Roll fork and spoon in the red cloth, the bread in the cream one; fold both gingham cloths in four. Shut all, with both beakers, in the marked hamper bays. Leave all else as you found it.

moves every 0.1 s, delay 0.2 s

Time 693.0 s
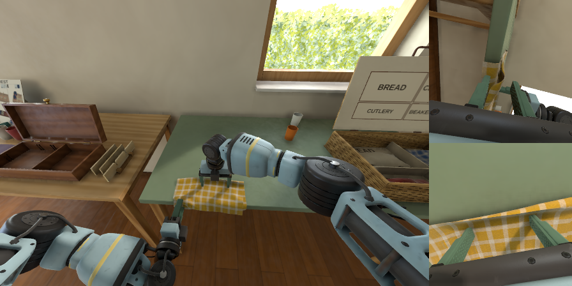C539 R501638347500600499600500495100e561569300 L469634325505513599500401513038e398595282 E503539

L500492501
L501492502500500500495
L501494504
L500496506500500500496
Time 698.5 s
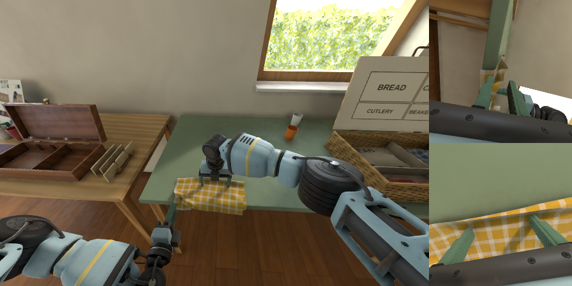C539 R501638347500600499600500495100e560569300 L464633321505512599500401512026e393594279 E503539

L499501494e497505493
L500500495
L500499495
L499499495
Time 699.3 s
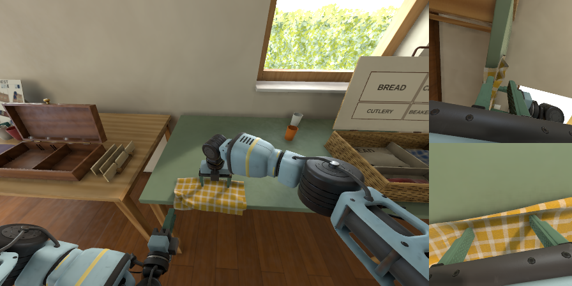C539 R501638347500600499600500495100e560569300 L464634316505512599500401512026e391597275 E503539

L500498496e497503494
L499497495e497503494
L500496496e497502496
L500496496
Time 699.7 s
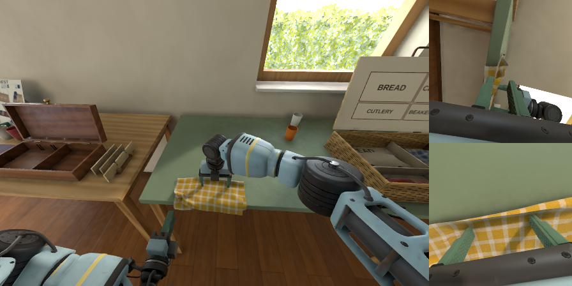C539 R501638347500600499600500495100e560569300 L463633314505512599500401512026e390599273 E503539

L500497496
hold
hold
hold
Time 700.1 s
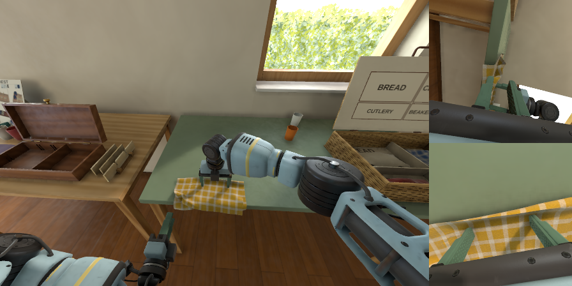C539 R501638347500600499600500495100e560569300 L463632312505512599500401512026e389599271 E503539

L501496504497500501500
L501491508493500501500
L501486512490500500500
L501483515489499500500
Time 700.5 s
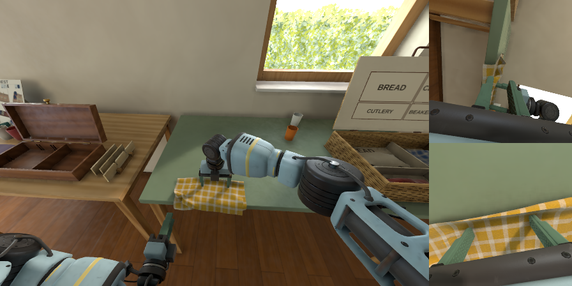C539 R501638347500600499600500495100e560569300 L463631312505513599501401513026e389598272 E503539

L502484517490500501500
L502488519492500501500
L502494523495500500500e500487510
L502498526e502489510
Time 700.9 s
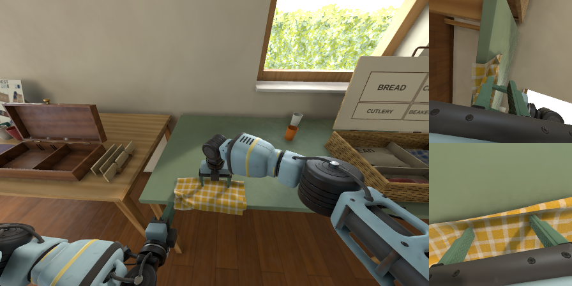C539 R501638347500600499600500495100e560569300 L464624318505528596502404528026e387592275 E503539

L503499527e503492508
L503500527e503494507
L502501526e504495507
L501504523e504497506
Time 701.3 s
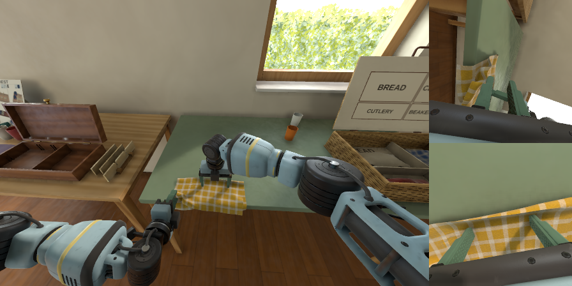C539 R501638347500600499600500495100e560569300 L465623328505532595502405532026e387588279 E503539

L501508515e504500503
L501512507
L500511501
L499508499
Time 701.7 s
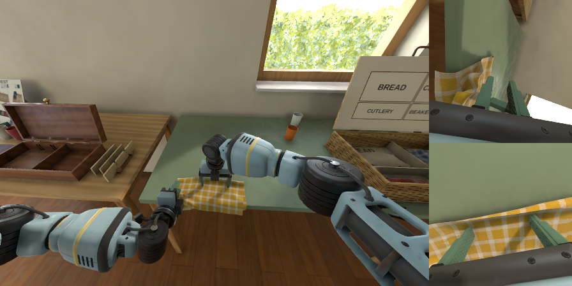C539 R501638347500600499600500495100e560569300 L466624338505532595502405532026e389586281 E503539

L499507496
L499509494
L499508492
L498506491
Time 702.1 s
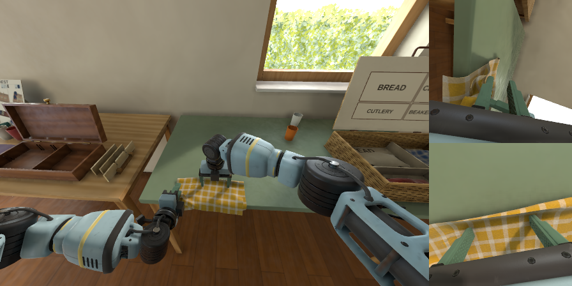C539 R501638347500600499600500495100e560569300 L466628338505532595502405532026e389588281 E503539

L498504490
L498502489
L498501489
L498501490
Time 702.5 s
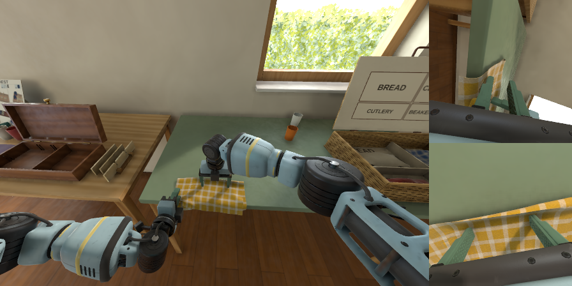C539 R501638347500600499600500495100e560569300 L465631334505532595502405532026e389590279 E503539

L498502489
L498503489e499501498
L498503489
L499502490
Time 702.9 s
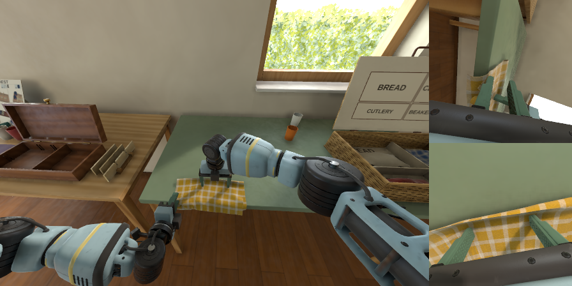C539 R501638347500600499600500495100e560569300 L464631329505532595502405532026e388591277 E503539

L499503489
L498503489
L498503489
L499503490
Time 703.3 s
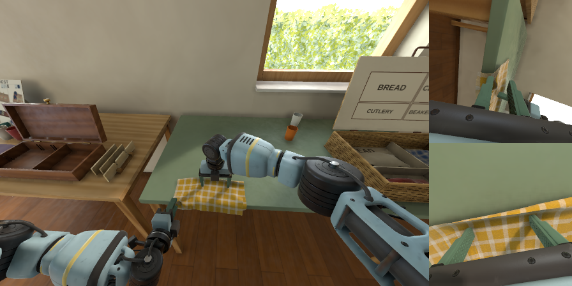C539 R501638347500600499600500495100e560569300 L464632324505532595502405532026e387592276 E503539

L499501490
L499499489
L499498489
L499497490e499500499
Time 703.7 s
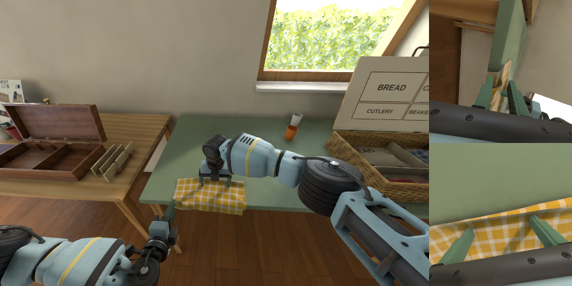C539 R501638347500600499600500495100e560569300 L463633319505532595502405532026e386594274 E503539

L499496490e499499500
L499495491
L499493494
L499491497
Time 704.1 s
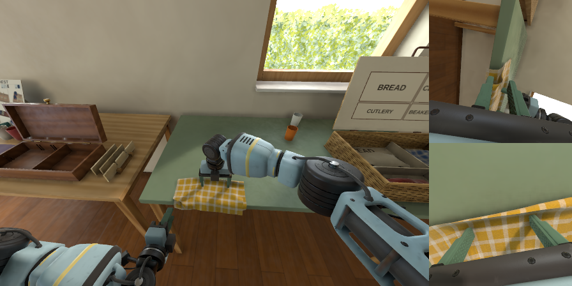C539 R501638347500600499600500495100e560569300 L462632315505532595502405532026e386594273 E503539

L500489498
L500489498
L500491499
L500494500
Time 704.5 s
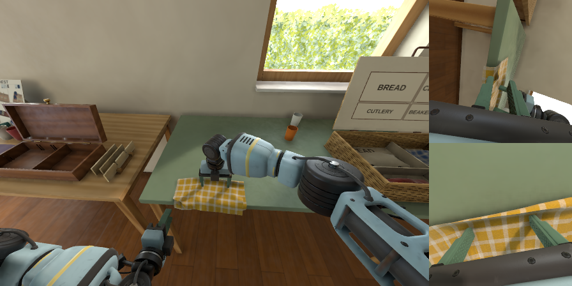C539 R501638347500600499600500495100e560569300 L462629313505532595502405532026e385594272 E503539

L500497500
L500499500
hold
hold
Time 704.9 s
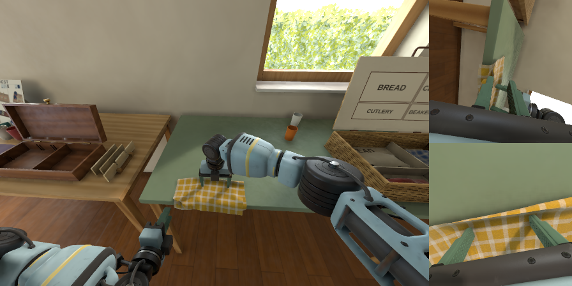C539 R501638347500600499600500495100e560569300 L462625312505532595502405532026e385593272 E503539

L504510503501500500500
L509519507502500500500
L511522511507500499500e515512504
L510519515512501499500e516512504
L507513517513501499500e514510504
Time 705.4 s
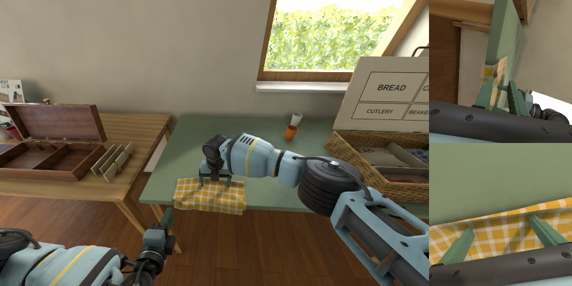C539 R501638347500600499600500495100e560569300 L464629314504531595502405531026e387595273 E503539

L504507519511500499500
L502502519506500500500
L502500516502500500490
L501500510
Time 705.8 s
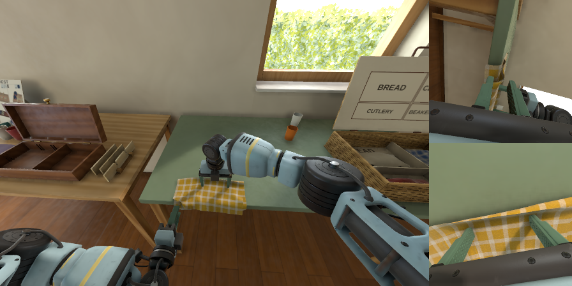C539 R501638347500600499600500495100e560569300 L467635321505513599500401513026e393599274 E503539

L500501504
L499501501
L500501501500500500484
hold
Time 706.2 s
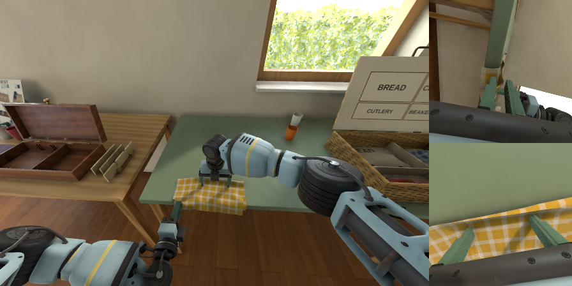C539 R501638347500600499600500495100e560569300 L467635325505512599500401511016e394599276 E503539

L500500500
hold
hold
hold
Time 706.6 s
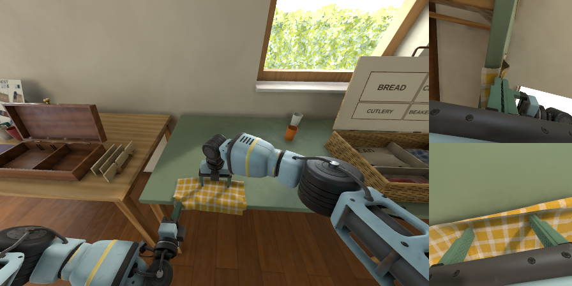C539 R501638347500600499600500495100e560569300 L467635325505511599500401511001e394599275 E503539

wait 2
L498500497499500500500
L496500493
L494501491
L494502491
L494502492
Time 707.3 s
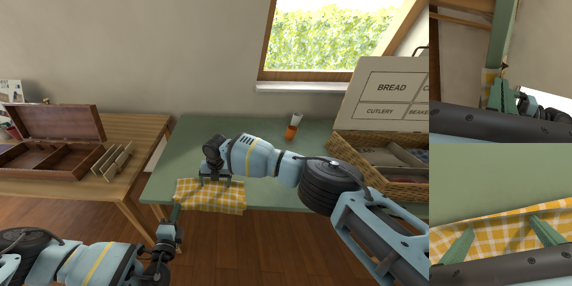C539 R501638347500600499600500495100e560569300 L466635323505512599500401512001e392599275 E503539

L494502493
L496501495
hold
hold
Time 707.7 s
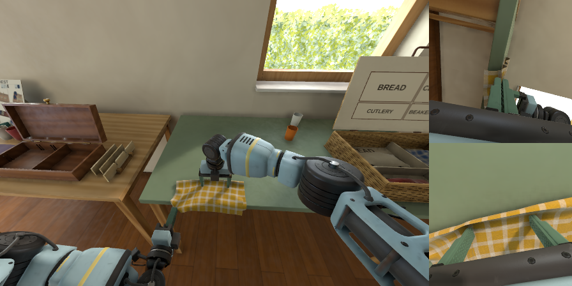C539 R501638347500600499600500495100e560569300 L464636320505512599500401512001e390599273 E503539

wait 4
L499501502500500501500
L500501504500500501519
hold
L500501500500500500525e501498503
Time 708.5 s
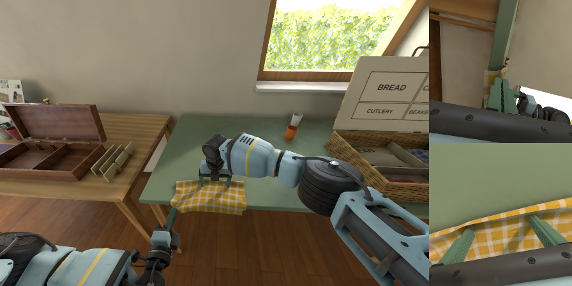C539 R501638347500600499600500495100e560569300 L464636320505512599501401512001e390599272 E503539

L499502494
L499501488500500500505
L498500482
L497498480
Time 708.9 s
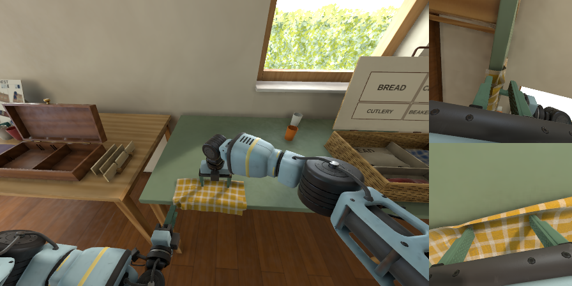C539 R501638347500600499600500495100e560569300 L463637320505512599501401512030e390599273 E503539

L498498487
L499499496
hold
hold
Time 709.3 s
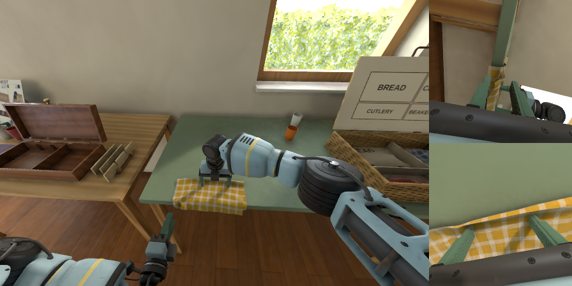C539 R501638347500600499600500495100e560569300 L463636313505512599501401512035e389600270 E503539

hold
R500492500 L499496501496500500500
R500483499501501500490 L498491502492500500500
R501475498502502500490 L497486503489499500500e490484506
R503475496503504500464 L496483503486499500500
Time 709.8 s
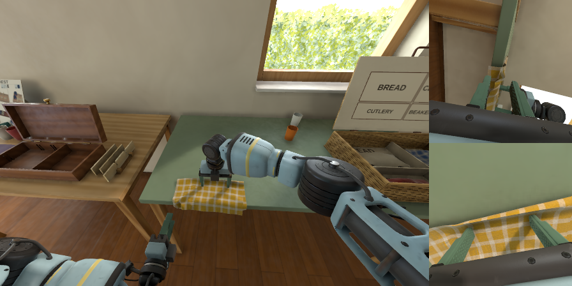C539 R501637347500600499600500495100e561568300 L462635313505515599501401515035e388600270 E503539

R506481493505508501500 L496481504485500501500
R508488491507510501500 L496481504485500501500
R509491491508511501500 L497483506485499500500
R509491492508511501500 L498487508484499500500
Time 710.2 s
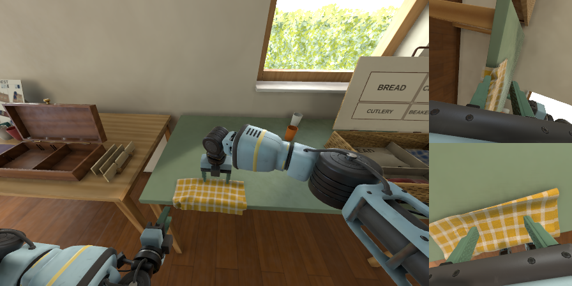C539 R502628345499600505599501488074e567563301 L461629314505533594502406533035e384592272 E503539

R509492492507511501500 L499490511484500501500
R509491491507512501500e518492498 L500492513484500501500e498478513
R509491491508512501500 L501493514484500501500e500478513
R510491491508511502500 L501493514484500501500e501480512
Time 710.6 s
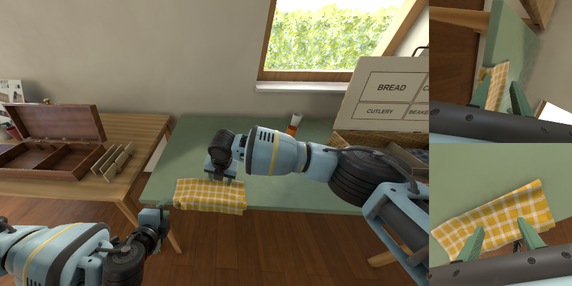C539 R506624342499599516596505472060e577561300 L460622317504554584503416554035e381584275 E503539

R509493490508511502500 L501493514484500500500e502482510
R508495490507511502500 L500493513484499500500e503483510
R506497489508510504500 L500492513485499501500
R505501488508510505500 L500492513485500501500
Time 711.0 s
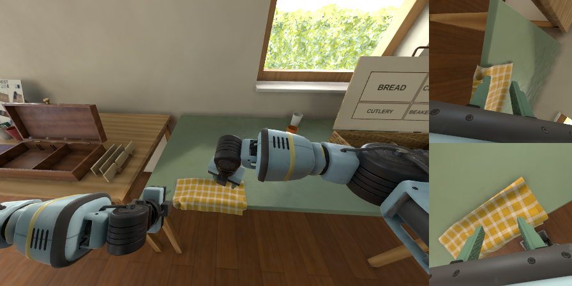C539 R510620337501596528590512457060e584559299 L460619323504572569504431572035e381575280 E503539

R504503487508509505500 L502493512485502501500
R504502488508509505500 L505494511487505502500
R504502488509509506500 L507497510489508503500
R505502488509510506500 L509499509491511504500
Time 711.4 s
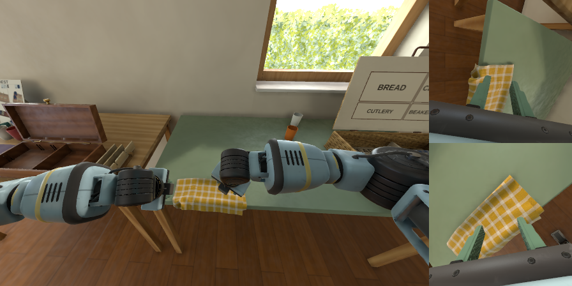C539 R512619333499592540581524447060e589560297 L460616329503586551505448586035e383569285 E503539

R505502488508509505500 L510499508492512504500
R505502488508509505500 L510499508492513504500
R505501487509509505500 L509499509493513504500
R505501487509510505500 L509500509493512504500
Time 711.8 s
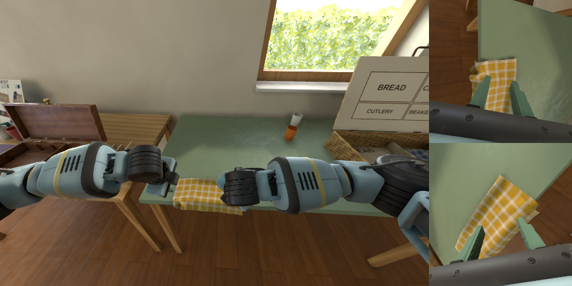C539 R514620328498587550572536441060e593564295 L464615332504592539519461590035e388566289 E503539

R505502487508510506500 L509500509492512504500
R504502488508509506500 L510499509492513505500
R505501488509509505500 L509499508492513505500
R505501487509509505500 L509499508492512504500
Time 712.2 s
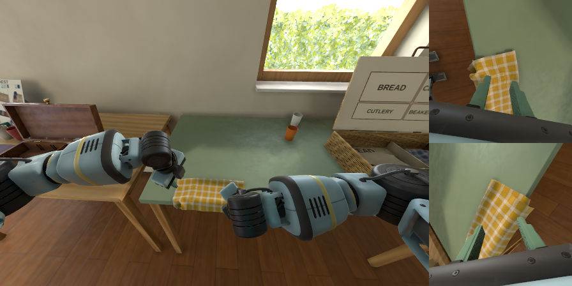C539 R516621322499578562558551436060e594569294 L468614337505596526540474588035e394564294 E503539

R505501487509509505500 L509499509493512504500
R505502488509509505500 L510499508494513504500
R504504490509508506500 L514500507496514503500e520493510
R502508492510506507500e496513497 L519500506498515502500
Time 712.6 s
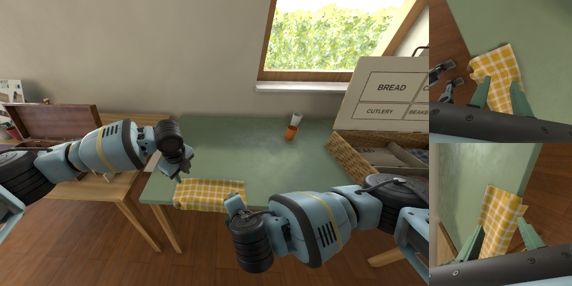C539 R519621316502570572545564437060e593575292 L472614340502599514558488581035e402562299 E503539

R500509494510504507500 L521500505500515502500
R500509495510504507500 L521501504501515502500
R500509495511504507500 L521501505501515501500
R500510495511504508500 L522501505500515501500
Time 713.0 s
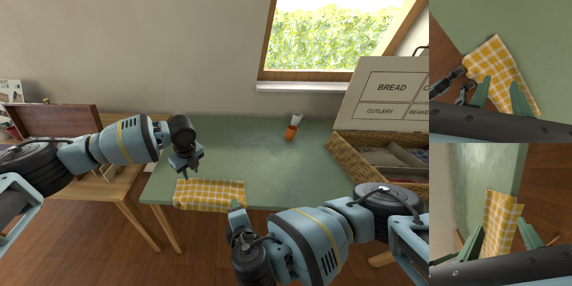C539 R520624312502559581532576444060e592581291 L480614343501600509574493567035e410560302 E503539

R501509495511504508500 L522501505500515501500
R501509494511504507500 L522501504500516502500
R501509494511504507500e496521489 L521501504500515502500
R500510494511504508500e499526484 L521501505500515501500
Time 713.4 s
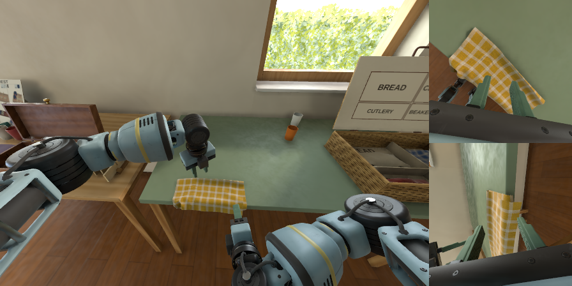C539 R520628310501545589519588455060e590588288 L489614345501600510588495548035e419560305 E503539

R501510495511504507500e500527481 L521501505501515501500
R501509495511504507500e500526479 L523502504501515501500
R501510496511503506500e500523480 L530506503500514501500
R501512498512502504500e499522480 L538511501500513502500
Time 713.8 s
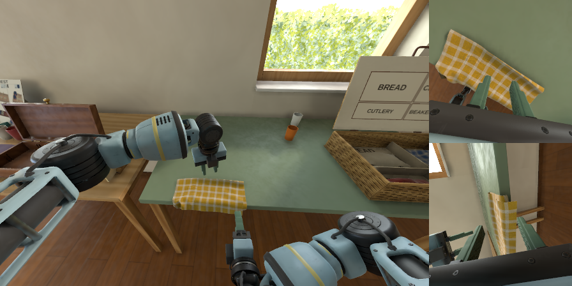C539 R520632308503530595506595470060e589598282 L498615347501600510596497527035e429560307 E503539

R501513501513501501500e499520481 L543514500500513502500
R501513502513500499500e498518482 L543513500501512501500
R500511502511500499500e498513486 L534510500501510500500
R500509501508500500500e497510489 L525507500500507500500
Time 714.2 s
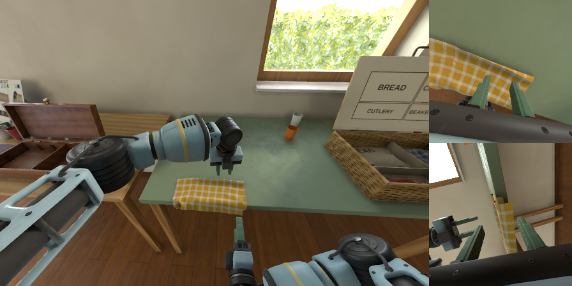C539 R520637307505513599499599487060e589608273 L514619347500600509600499506035e445561307 E503539

R500505501505500500500 L513504501500504500500
hold
L500500500
hold
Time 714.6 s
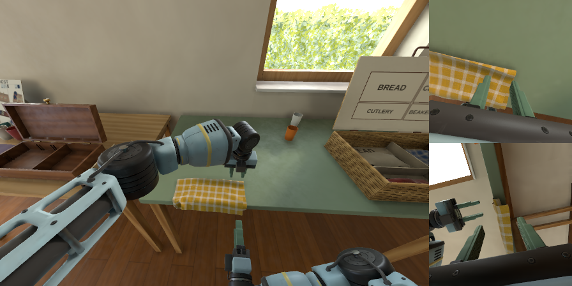C539 R520640308505500600500600500060e588612268 L525622348501600509600500495035e457562304 E503539

hold
R500500500
B501498500
B503491499
B505484498
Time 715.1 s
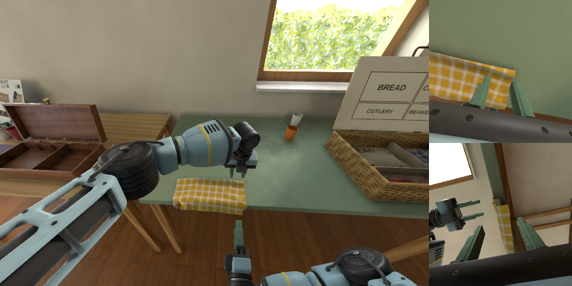C539 R520640308505500600500600500060e588612269 L525622347501600510600499495035e457562304 E503539

B506481498
B506484498
L499500500 B503491499
hold
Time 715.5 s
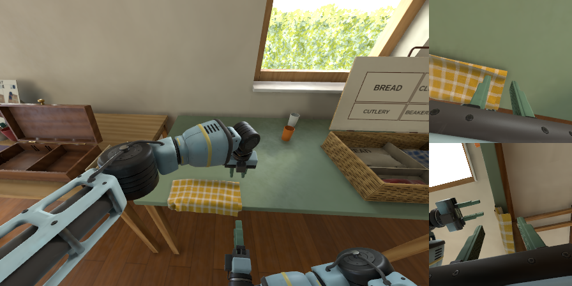C539 R520640308505500600500600500060e588612268 L525622347501600510600499495035e457562304 E503539

hold
hold
hold
hold
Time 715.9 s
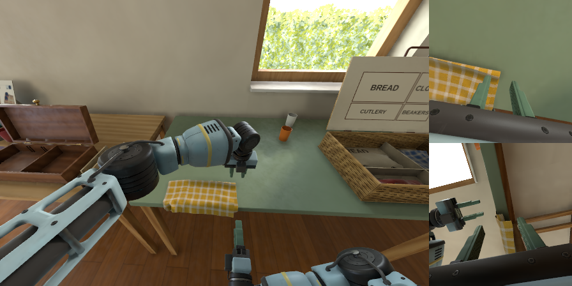C539 R521640308505500600500600500060e588612269 L525622348501600510600499495035e457562305 E503539

hold
hold
L499504499500500501500
L497509498
L495514497500499502500
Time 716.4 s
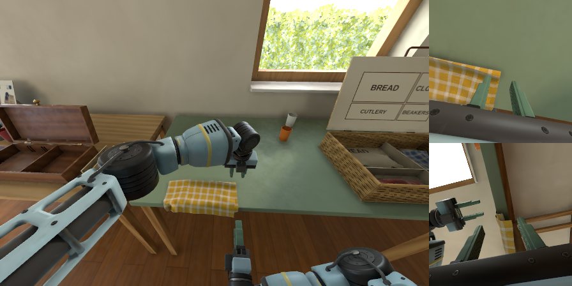C539 R520640308505500600500600500060e588612269 L525622348501600510600499495035e457562305 E503539

L494516497501499503500
L496517497
L498518498500500502500
L499515499
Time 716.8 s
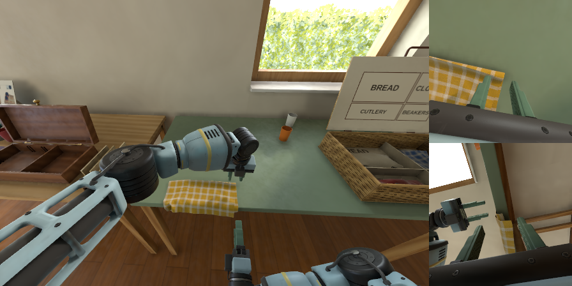C539 R520640308505500600500600500060e588612268 L523628346498599510600503496035e457565304 E503539

L500511499
L500506500
hold
hold
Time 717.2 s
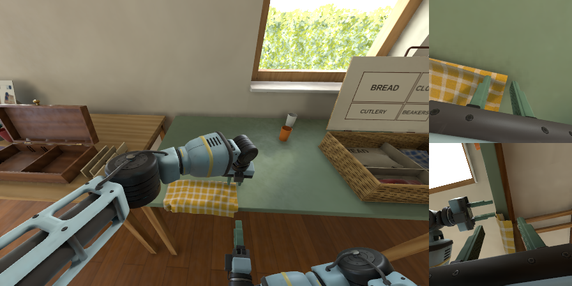C539 R520640308505500600500600500060e588612269 L523634346496599510600504496035e458568303 E503539

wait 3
L499500500
L499500499
hold
hold
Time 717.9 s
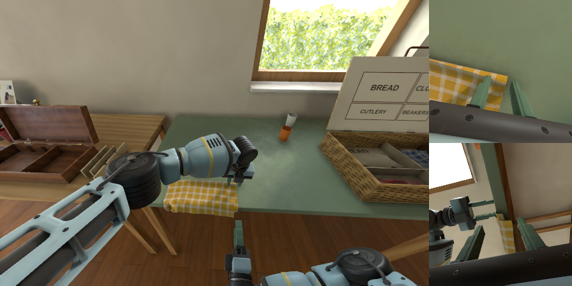C539 R520640308505500600500600500060e588612269 L523634346496599510600504496035e458568303 E503539

hold
L500502501
L500504501
L501506501
L501505501
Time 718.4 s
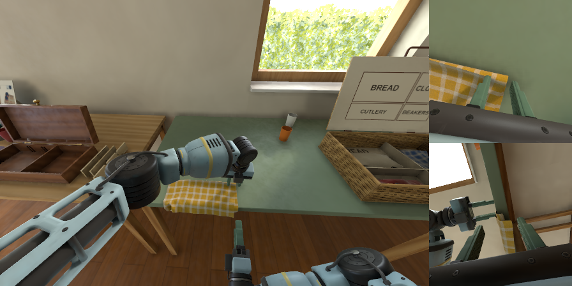C539 R520640308505500600500600500060e588612269 L523635346496599510600504496035e458569303 E503539

L500503500
L500501500
hold
hold
